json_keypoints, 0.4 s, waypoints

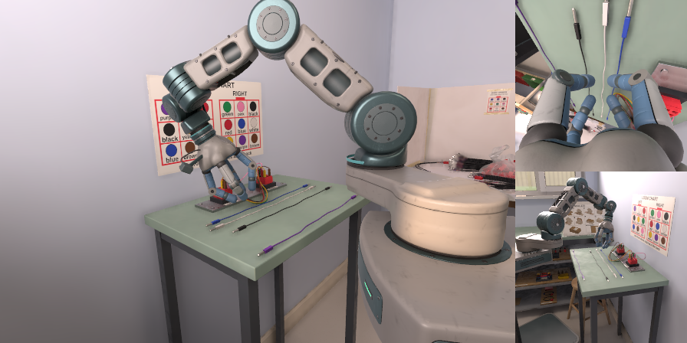R 439 -231 916, -46 -17 -87, 34 -94 1, 36, tips 0 -28 158, 28 0 157, 0 28 158, -28 0 157. Base. Camera 239 434 1120, 22 -95 -22, -98 -22 -4
{"arm": {"points": [494.5, -210.7, 1020.2, 429.4, -204.7, 915.8, 448.3, -257.7, 916.1], "thumb": [0.0, -27.7, 157.5], "index": [27.9, 0.0, 157.5], "middle": [0.0, 27.6, 157.7], "ring": [-27.5, 0.0, 157.3]}, "base": [0.0, 0.0, 0.000]}

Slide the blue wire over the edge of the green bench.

{"arm": {"points": [495.7, -212.1, 987.5, 430.6, -206.2, 883.0, 449.5, -258.9, 883.3], "thumb": [0.0, -28.0, 157.6], "index": [27.8, 0.0, 157.6], "middle": [0.0, 27.4, 157.8], "ring": [-27.8, 0.0, 157.3]}, "base": [0.1, 0.0, 0.000]}
